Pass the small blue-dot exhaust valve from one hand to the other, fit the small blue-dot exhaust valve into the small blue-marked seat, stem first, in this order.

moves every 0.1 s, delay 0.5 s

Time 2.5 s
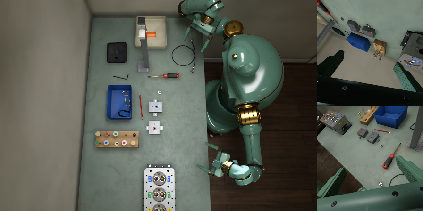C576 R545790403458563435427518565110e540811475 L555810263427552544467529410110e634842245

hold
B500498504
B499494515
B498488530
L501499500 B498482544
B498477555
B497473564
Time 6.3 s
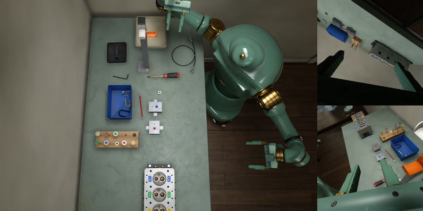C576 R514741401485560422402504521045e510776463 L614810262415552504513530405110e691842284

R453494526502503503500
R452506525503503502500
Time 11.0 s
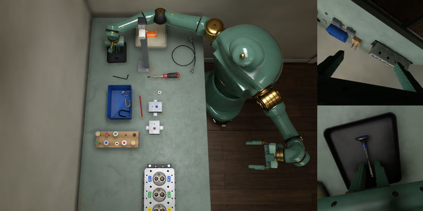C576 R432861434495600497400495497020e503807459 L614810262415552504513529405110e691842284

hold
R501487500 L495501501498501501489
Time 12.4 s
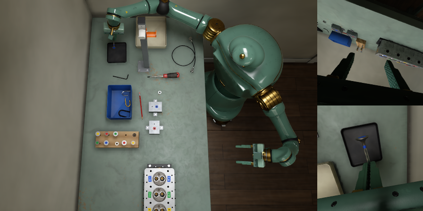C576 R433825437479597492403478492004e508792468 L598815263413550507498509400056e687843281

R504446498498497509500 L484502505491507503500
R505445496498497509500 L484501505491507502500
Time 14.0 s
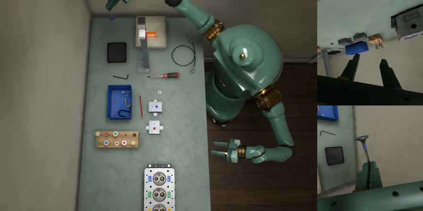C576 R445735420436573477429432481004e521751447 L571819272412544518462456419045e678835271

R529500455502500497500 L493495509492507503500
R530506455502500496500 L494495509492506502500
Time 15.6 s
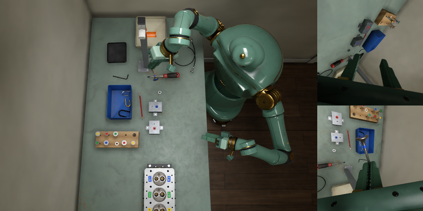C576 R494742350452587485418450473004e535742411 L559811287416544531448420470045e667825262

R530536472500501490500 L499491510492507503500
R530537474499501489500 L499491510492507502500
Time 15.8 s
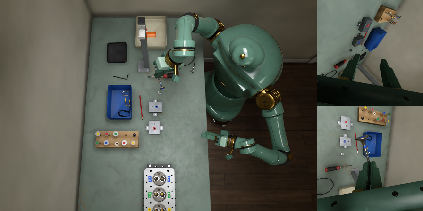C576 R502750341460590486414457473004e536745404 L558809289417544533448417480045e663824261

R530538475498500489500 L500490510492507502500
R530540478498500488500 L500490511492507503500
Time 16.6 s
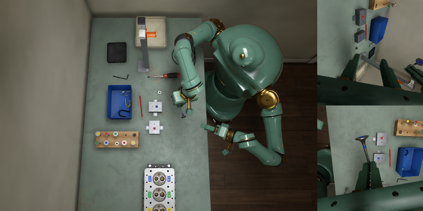C576 R528783317489598485404485475004e529764388 L557802298421548538453412513045e653820258

R506521508495500493500 L490505507499501501500
R503510505497500496500 L496502503
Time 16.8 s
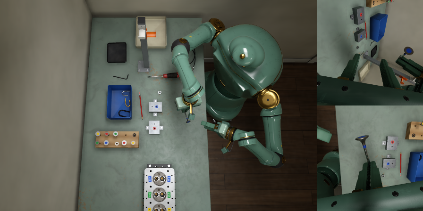C576 R534793314498598483403494476004e524774387 L557800300422549539455413521045e650818258

hold
R501500501
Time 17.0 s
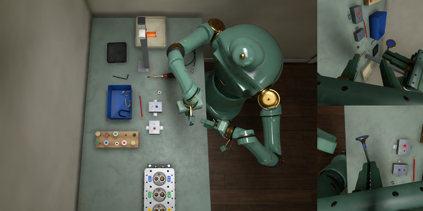C576 R538800313506598479403500475004e521779387 L555799302423550539457413525045e648818257

hold
L500500501500500500483
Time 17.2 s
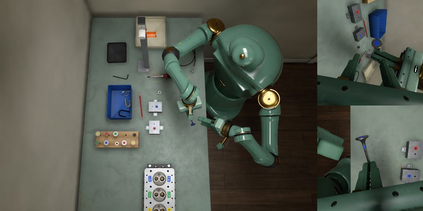C576 R540808315514595473403507475004e515793390 L552801305423551539457414528045e643819257

L496504503501499500500
L491507505
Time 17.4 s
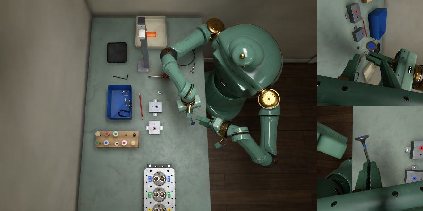C576 R541810315516594471404509475004e514795390 L551801305423550539458414529045e643819258

L487510507
L486510508501499501500
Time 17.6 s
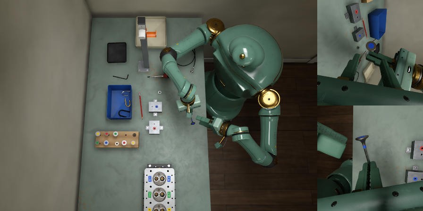C576 R541810315516594471404509475004e514795390 L551801305423550539458414528045e643819258

L489508508
L492505505
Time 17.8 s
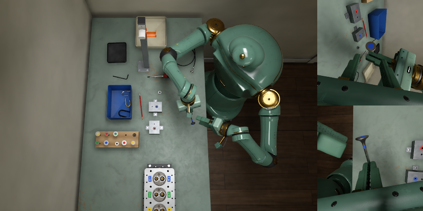C576 R541810315516594471404509475004e514795390 L551801305423550539458414528028e642820258

L495503503
hold
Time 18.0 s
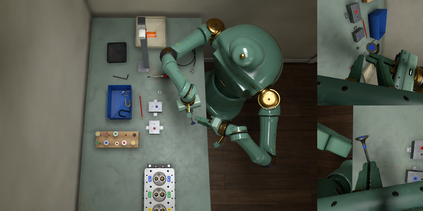C576 R541810315516594471404509475004e514795390 L548803306423550539458414527028e640821258

L500500501
L501499501499500500472
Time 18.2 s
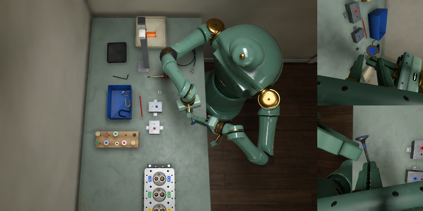C576 R541810315516594471404509475004e514795390 L545806308422549539458413526028e638822259

hold
L500499501500500500500
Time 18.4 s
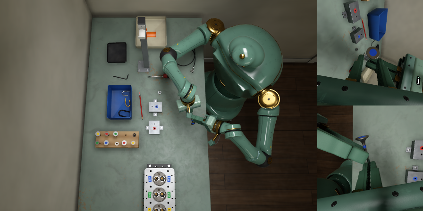C576 R541810315516594471404509475004e514795390 L543807309422549539458413526028e636823259

hold
hold
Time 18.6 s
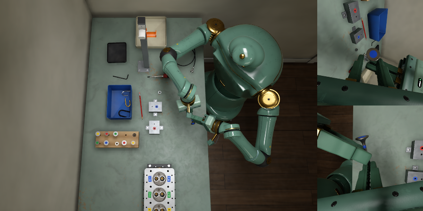C576 R541810315516594471404509475004e514795390 L543807309422549539458413526028e636823259

hold
R501499500500499500526
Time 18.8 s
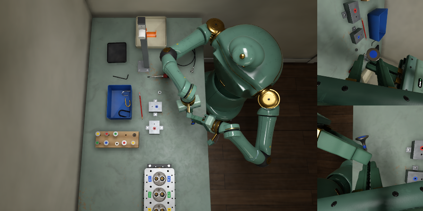C576 R541810315516594471404509475004e514795390 L543807309422549539458413527013e636823259

hold
hold
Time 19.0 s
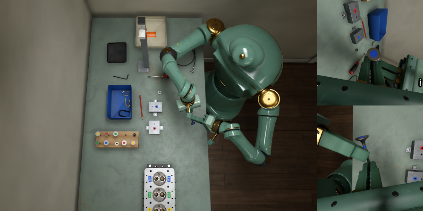C576 R541810315516594471404509475004e514795390 L543807309422550539458413527004e636823259

L501500500
R502499498 L499503495498500499500
R505498493 L496509485495499497500
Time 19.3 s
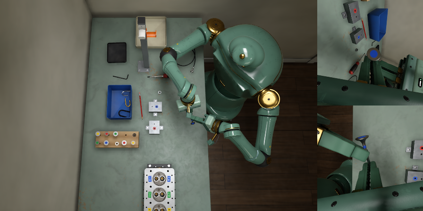C576 R541810315516594471404509475006e514795390 L543807309422550539458413527004e636823259

R509497488499501500500 L492514473491498495500
R512496484499502501500 L486517462487497493500
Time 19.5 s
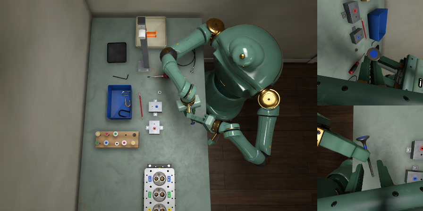C576 R541810315517594471404509474030e514795390 L543807309422549539458413527004e636823259

R512495482498501501500 L481517456484497492500
R512494483498501501500 L477513454483497492500
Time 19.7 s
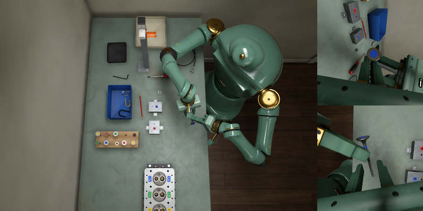C576 R541810315517594471404509474030e514795390 L543808308422550538458414528004e636823259

R510493486498502501500 L473508455483497492500
R508493489498502501500 L470504457483497492500
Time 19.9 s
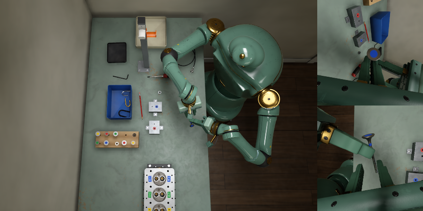C576 R542809313517594471404509474030e515794389 L542810305424554536455416530004e637822259

R506493492498501501500 L468499459482497493500e468479506
R504492496498501501500 L467495461482497494500
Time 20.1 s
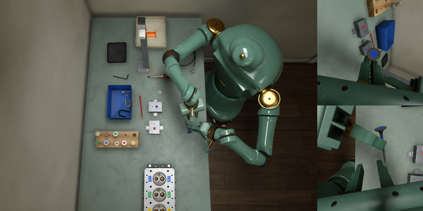C576 R546808308516594470403508476030e519793384 L537815293427563526449424540004e635818258

R501491500497502501500 L467492463482497495500
R500491503 L469491466482496496500
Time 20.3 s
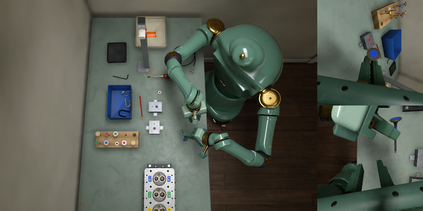C576 R548807305514594469403507477030e522791382 L531817283431571517443433548004e631813258

R498492504498502500500 L472491469481496496500
R498492505498502501500 L476493470481496496500
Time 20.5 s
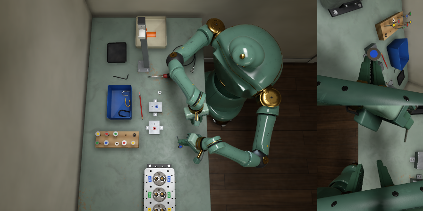C576 R549806303514594468403506477030e523790381 L525818274436576507439443555004e624809259

R498492506498501501500 L480495471482497496500e482477513
R498492505498501501500 L484497471482497496500e485476513
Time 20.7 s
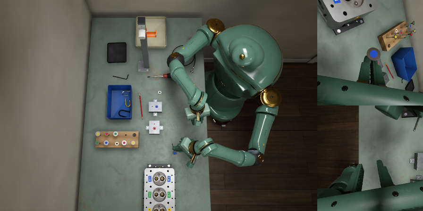C576 R550804303513593466403506478030e523789380 L520817267438579499436451559004e620806260

R499493503 L488498472482497497500e488481511
R500494502499501500500 L491501474484498498500e491488508
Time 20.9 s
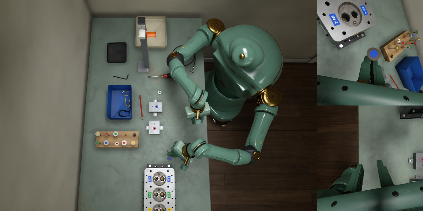C576 R549802303512593464402505480030e523789381 L512815258443580484432464564004e610799264

R501496500499501500500 L494503478486498498500e493493506
R501496499499501501500 L497502483489499498500e496496504
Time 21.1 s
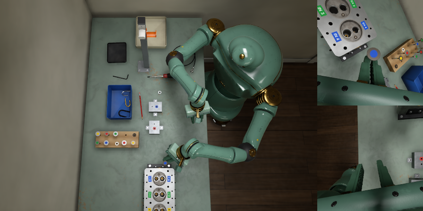C576 R548801305511592463402504481030e522788382 L507815252446580472430476567004e606794267

L498500490493500499500e498497503
L500499496
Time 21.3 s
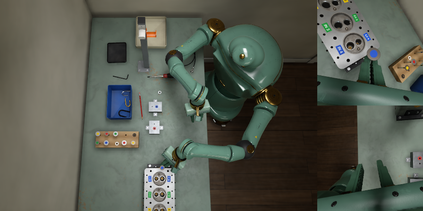C576 R548799305510592461402503482030e521787383 L505815245449577461428487568004e603790269

hold
hold
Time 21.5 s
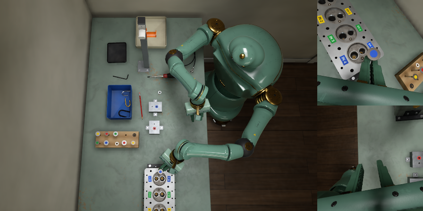C576 R548798305510591461402503482030e521787383 L504816240451573453427495568004e602788271

hold
hold
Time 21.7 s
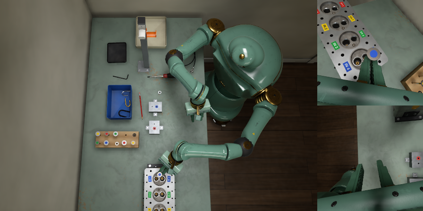C576 R548798305509591460402502483030e522787383 L503816237452571448427500568004e601788271

R501499501
R502499501 L501498501
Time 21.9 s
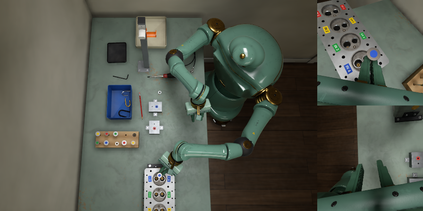C576 R548798305509591460402502483030e522787383 L503816237452571448427500568004e601787271

hold
R501498501 L501498501
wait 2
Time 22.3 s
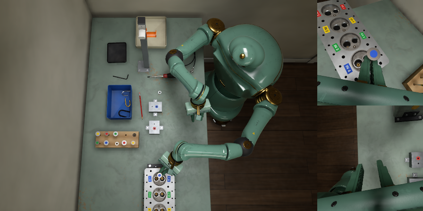C576 R548798305509591460402502483030e522787383 L503816237452571448427500568004e601788271

R501500501 L497502496
L493506491
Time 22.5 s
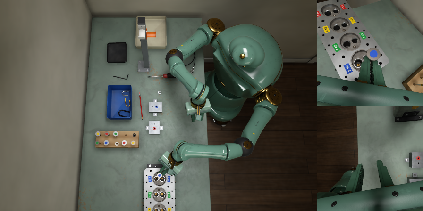C576 R548798305509591460402502483030e522787383 L503816237452571448427500568004e601787271

L491510488
L491512488
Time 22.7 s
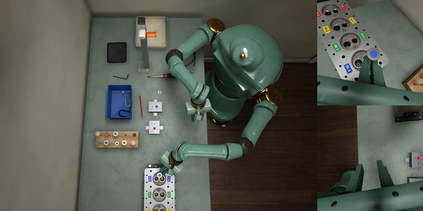C576 R548797305509591460402502483030e522786383 L503816237452571448427500568004e601787271

L494516492
L497519497
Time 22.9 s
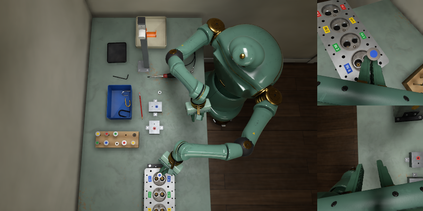C576 R549798305509591460402502483030e522786383 L503816237452571448427500568004e601788272

L500518499
L501516500
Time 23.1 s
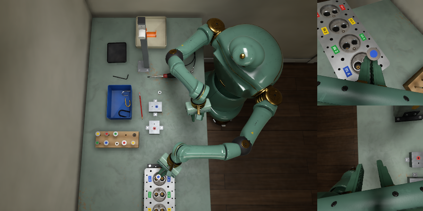C576 R548798305509591460402502483030e521787383 L501818235452571448427500568004e599788272

L501512500
L501508501
